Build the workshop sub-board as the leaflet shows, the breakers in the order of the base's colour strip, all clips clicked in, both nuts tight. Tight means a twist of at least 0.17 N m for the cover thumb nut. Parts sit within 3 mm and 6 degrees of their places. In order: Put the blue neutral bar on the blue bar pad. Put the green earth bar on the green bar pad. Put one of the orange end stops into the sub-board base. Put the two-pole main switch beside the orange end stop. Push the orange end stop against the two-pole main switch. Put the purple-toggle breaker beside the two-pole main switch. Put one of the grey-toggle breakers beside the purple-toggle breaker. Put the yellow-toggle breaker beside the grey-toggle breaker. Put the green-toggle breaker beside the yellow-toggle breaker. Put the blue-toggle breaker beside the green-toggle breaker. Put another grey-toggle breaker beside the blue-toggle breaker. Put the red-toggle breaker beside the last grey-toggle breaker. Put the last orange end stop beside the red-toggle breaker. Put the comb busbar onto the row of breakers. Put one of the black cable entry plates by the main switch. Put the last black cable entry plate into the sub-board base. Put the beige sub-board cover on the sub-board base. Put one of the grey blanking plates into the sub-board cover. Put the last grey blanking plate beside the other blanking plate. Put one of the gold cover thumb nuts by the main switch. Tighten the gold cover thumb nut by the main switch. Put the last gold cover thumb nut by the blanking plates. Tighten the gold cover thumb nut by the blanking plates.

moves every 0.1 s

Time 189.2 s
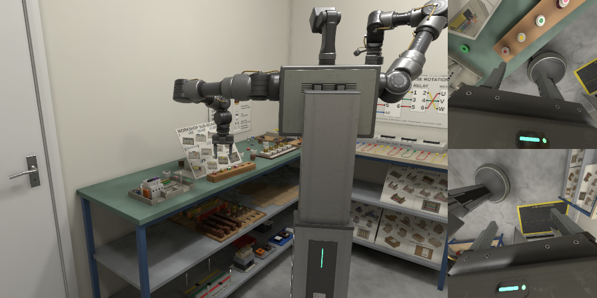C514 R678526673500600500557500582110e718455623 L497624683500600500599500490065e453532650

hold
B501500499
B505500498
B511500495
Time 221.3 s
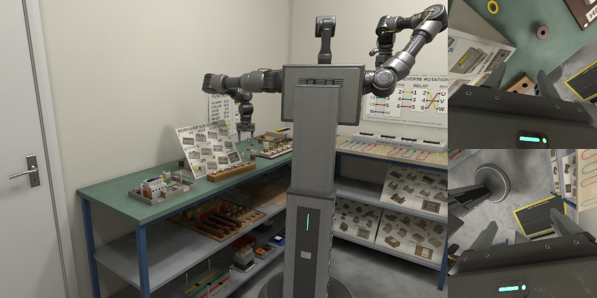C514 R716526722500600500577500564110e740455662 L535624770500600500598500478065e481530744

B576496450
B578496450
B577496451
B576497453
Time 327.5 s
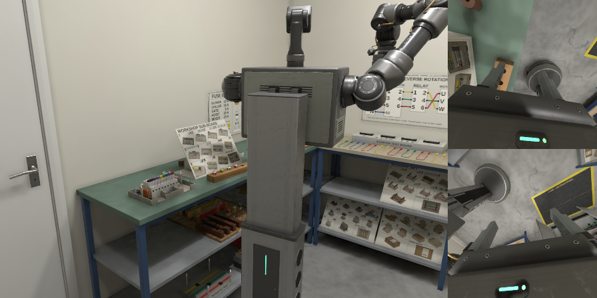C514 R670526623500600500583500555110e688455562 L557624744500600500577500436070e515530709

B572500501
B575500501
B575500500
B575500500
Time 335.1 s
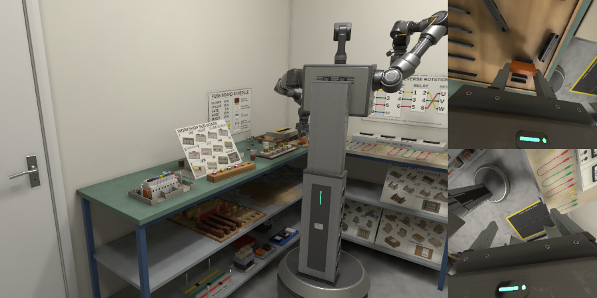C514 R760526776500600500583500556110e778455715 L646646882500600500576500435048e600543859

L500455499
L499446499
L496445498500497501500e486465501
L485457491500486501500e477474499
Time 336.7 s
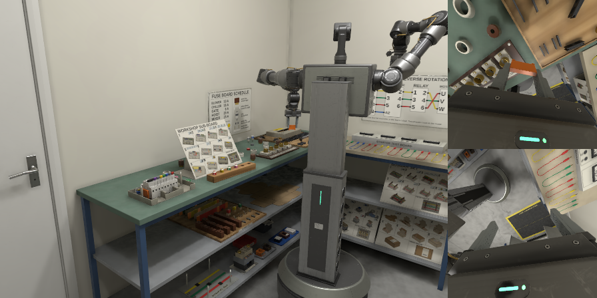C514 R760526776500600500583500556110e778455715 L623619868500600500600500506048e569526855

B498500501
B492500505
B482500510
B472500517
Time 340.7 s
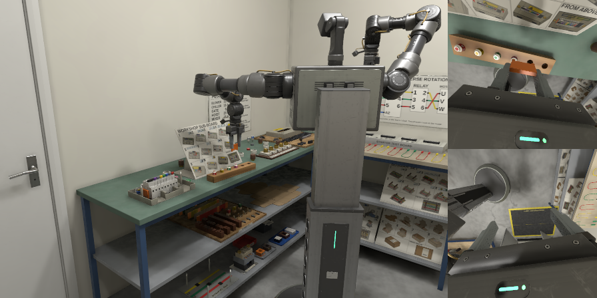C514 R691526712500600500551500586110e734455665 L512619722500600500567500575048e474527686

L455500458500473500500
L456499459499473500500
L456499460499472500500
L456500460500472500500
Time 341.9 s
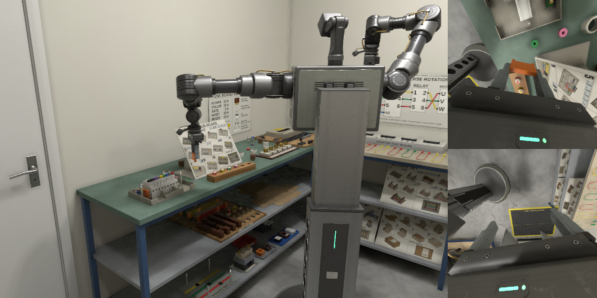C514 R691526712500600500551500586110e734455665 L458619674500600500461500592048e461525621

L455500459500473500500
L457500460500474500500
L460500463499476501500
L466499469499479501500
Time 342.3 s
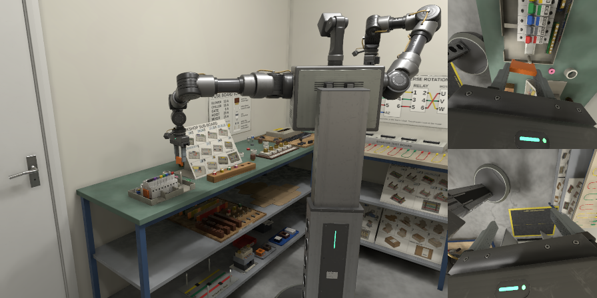C514 R691526712500600500551500586110e734455665 L442619659500600500432500573048e463523610

L476499479500485501500e503501489
L485500486500490500500e501504491
L493500494e501504498
hold
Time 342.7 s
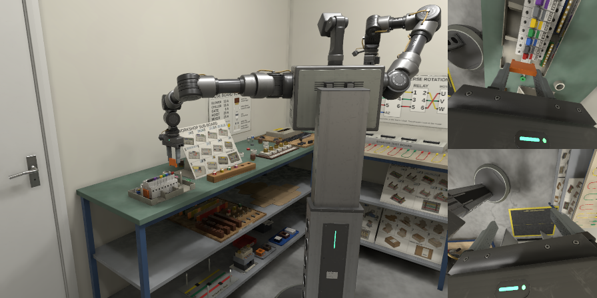C514 R691526712500600500551500586110e734455665 L436619654500600500423500564048e464524607

hold
hold
hold
hold
L499504505
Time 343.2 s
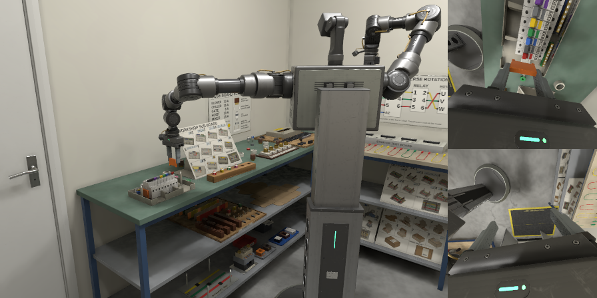C514 R691526712500600500551500586110e734455665 L436619654500600500424500565048e464524607

L498511510
L497523515
L497533515
L498540511
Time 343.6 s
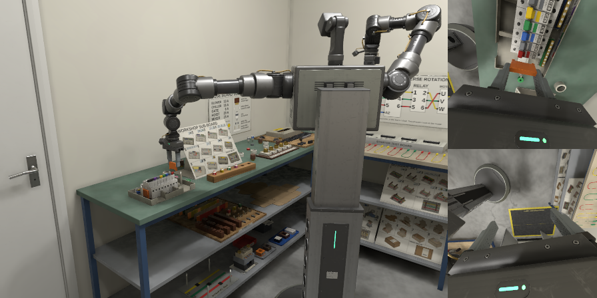C514 R691526712500600500551500586110e734455665 L435627659501600500424501565048e462527614

L499541505
L500535500
L500527499e500510510
L501519499e500508507
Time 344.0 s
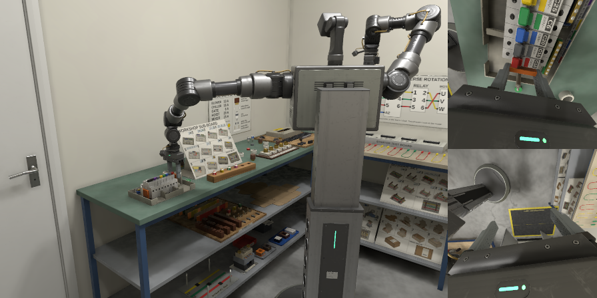C514 R691526712500600500551500586110e734455665 L435642660500600500424501565048e461531622

L500513500
L500507500
hold
hold
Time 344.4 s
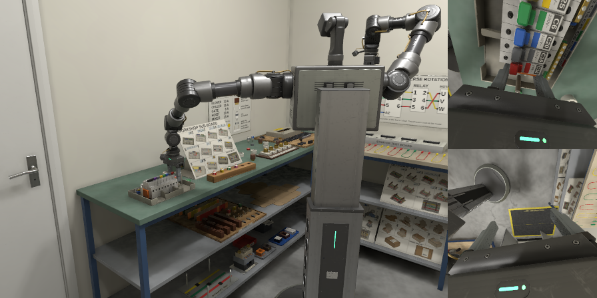C514 R691526712500600500551500586110e734455665 L435645660500600500424500565048e460532624

hold
hold
L499502498500499501500
L497505496
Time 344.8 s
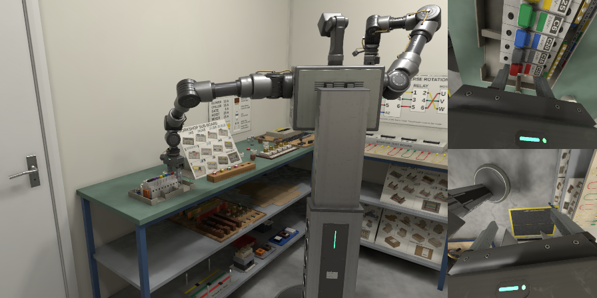C514 R691526712500600500551500586110e734455665 L435645660500600500423500564048e460532624

L497508496
L498509498501500500500
L500511500
L500512500e498500514
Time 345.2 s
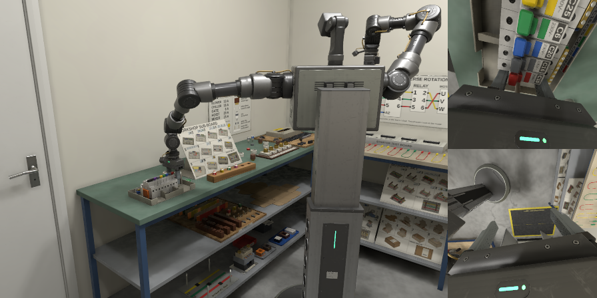C514 R691526712500600500551500586110e734455665 L434649659500600500423500564048e460533626

L498513500500500501500e498493522
L499517500e497492528
L500518500500500500500e498496522
L500518500500500499500
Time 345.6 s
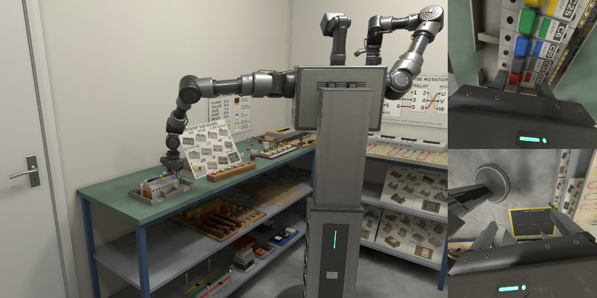C514 R693527712499600500551501586110e734455665 L434649659498600500423499564049e460530632

L500518500
hold
hold
L500512500
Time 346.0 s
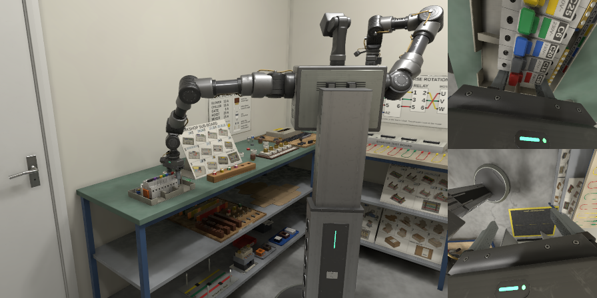C514 R693527712499600500551500586110e734455665 L434649659498600500423499564049e460530633

L500507500
L500502500
L500498500e499495499
hold
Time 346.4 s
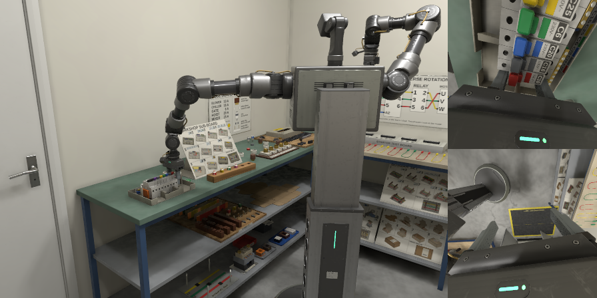C514 R691526712500600500551500586110e733455665 L434649659499600500423499564049e460529631

L500497500
hold
hold
hold
L501498500500500500514
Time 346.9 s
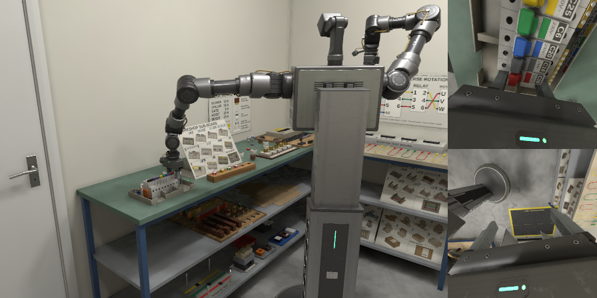C514 R691526712500600500551500586110e733455665 L434649659499600500423499564049e460528631

hold
L501491499e500493496
L501481499e500489488
L501469499
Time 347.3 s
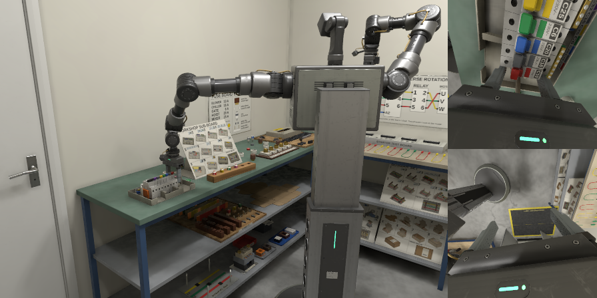C514 R691526712500600500551500586110e734455665 L434644659499600500423499564063e460526629

L501459500500499500467
L505452502500498500500
L511452506500496500500
L526467514500492500500
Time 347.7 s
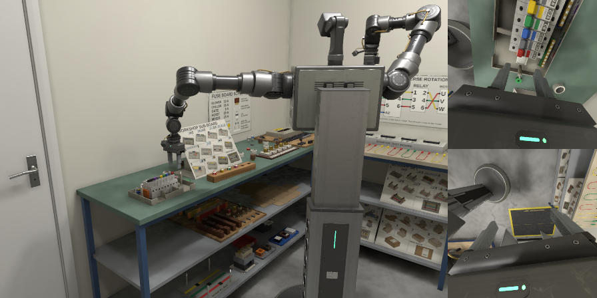C514 R691526712500600500551500586110e733455665 L437626660498600500421498561041e461519619

L540484522500488500500
L550497528500485499500
L551500529500485499500
L550501527500485499500e497511518
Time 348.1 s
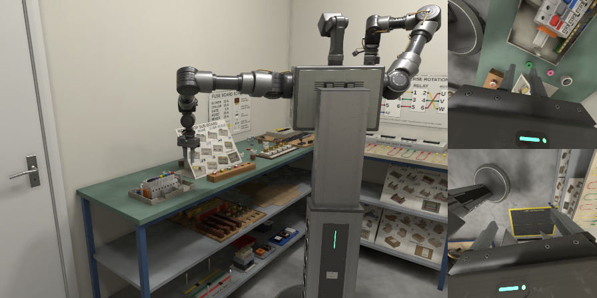C514 R691526712500600500551500586110e733455665 L455624670499600500410499544030e461519620

L550500527500485500500e496512521
L551500527500484500500
L551499528500484499500
L551501527500484499500
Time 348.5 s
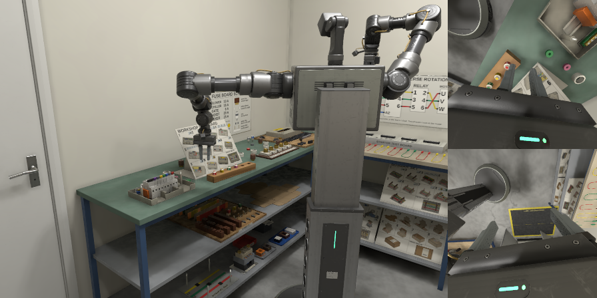C514 R691526712500600500551500586110e734455665 L475624681499600500403499524030e460523630

L550500527500484499500
L550500527500484499500
L549500526500485499500
L546500524500486500500
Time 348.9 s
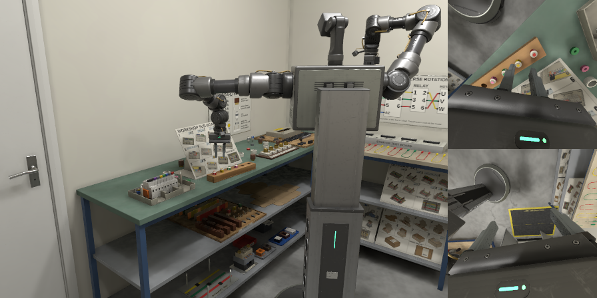C514 R691526712500600500551500586110e734455665 L495624691499600500400499504030e460528648

L540500521500488500500
L529500516500491500500
L518500510500494499500
L509500504
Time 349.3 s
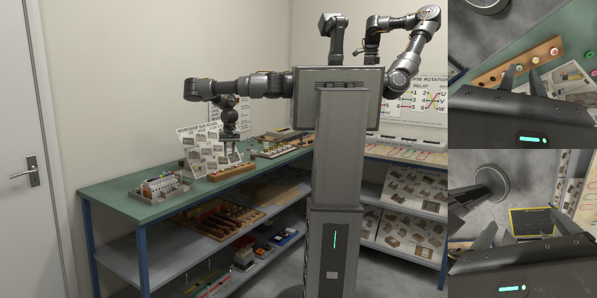C514 R691526713500600500551500586110e734455665 L506624697500600500400500492030e463531662

L503500500500499500500
hold
hold
hold
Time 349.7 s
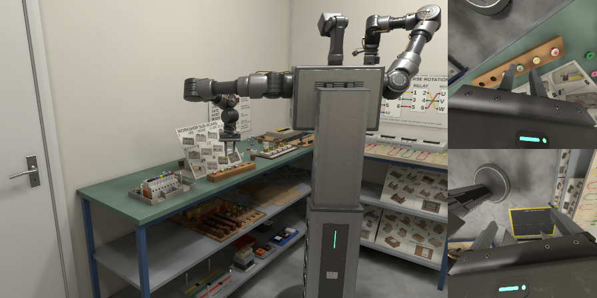C514 R691526712500600500551500586110e734455665 L506624697499600500400499492030e463532663

hold
hold
L499500500 B504500497
B510500493
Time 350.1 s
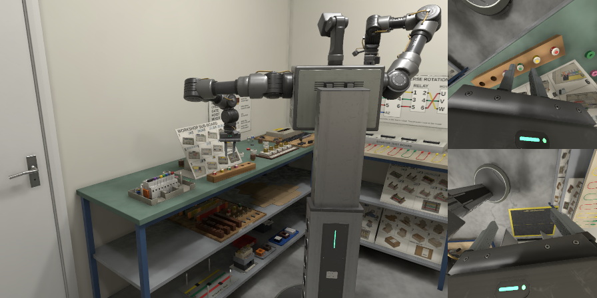C514 R691526712500600500551500586110e734455665 L506624698499600500400499492030e463532663

B518500487
B526500481
B534499475
L502500503 B541499470
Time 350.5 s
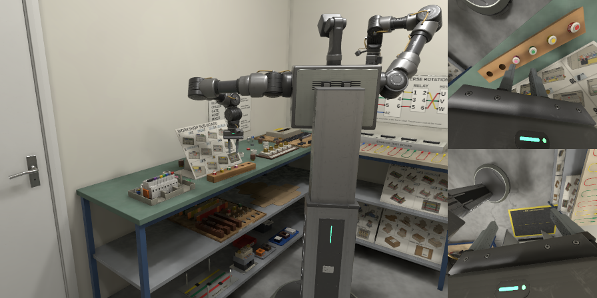C514 R698526719500600500556500583110e737455670 L512624716499600500400499498030e467532680

R502501502 B547498466
L501500501500500500500 B552498463
B558498459
B563498458
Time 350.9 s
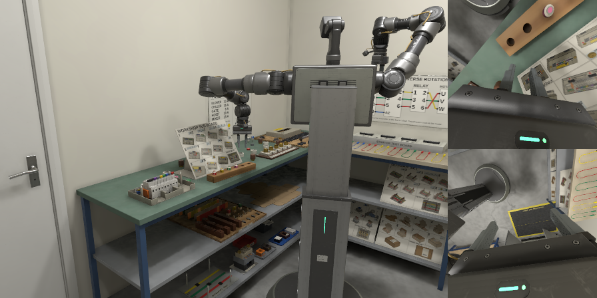C514 R710526730500600500564500577110e745455677 L525624744500600500400499507030e478532717

L501500501 B567497453
B570497449
B572496449
B575496448
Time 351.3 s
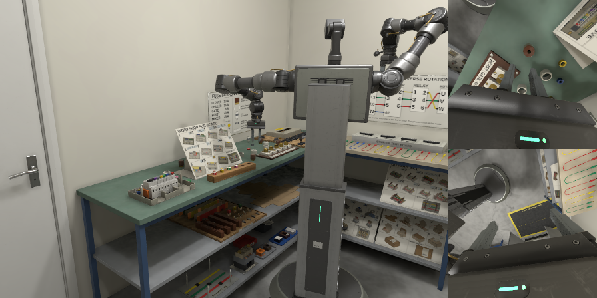C514 R733526746500600500575500566110e757455687 L553624790500600500403500523030e498532764

B575496448
B576496449
L501500500 B575496449
B574496449
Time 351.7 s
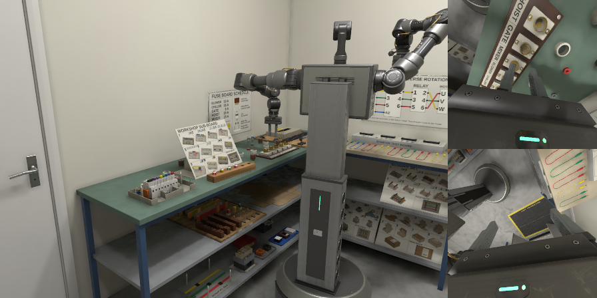C514 R757526758500600500584500554110e772455696 L585624829500600500407500538030e528532811

B571496451
B568497453
B564497456
B560497459
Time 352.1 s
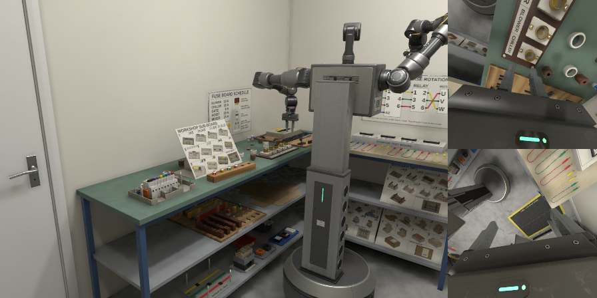C514 R780526765500600500591501541110e786455702 L620624859499600500414499550030e561532850

B554498463
B549498468
B542498471
B535499475
